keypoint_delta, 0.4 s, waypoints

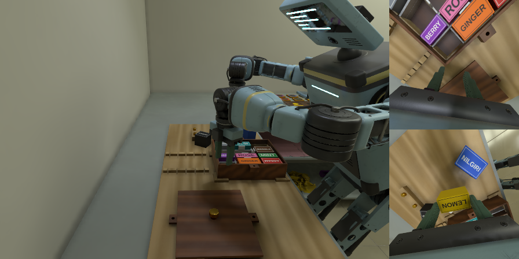R 191 361 1051, -1 100 -1, 96 1 -28, 71. L 105 396 696, 0 100 0, 57 0 -82, 45. Base. Camera 511, 1 39 92, 100 -2 0

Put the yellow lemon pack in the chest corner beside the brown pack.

R559498401502500482500500520 L475502400523500529478500472 B500500500
